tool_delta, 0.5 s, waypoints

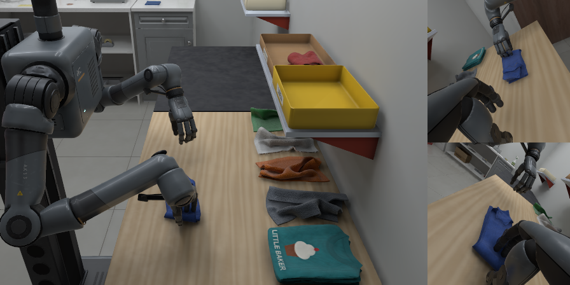R -91 758 861, 1 100 7, 10 -7 99, 35, tips 17 21 123, 26 73 124, 6 73 124, -15 73 121. L -119 691 1202, 0 100 0, -50 0 87, 46, tips 17 -15 124, 26 -78 125, 6 -78 125, -15 -79 121. Base. Camera 782, 0 51 86, 100 0 0

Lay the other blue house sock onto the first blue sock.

R500501506500500500501t500500500i500501500m500500500r500500500 L500500500500500500501t500500500i500501500m500501500r500501500 B500500500
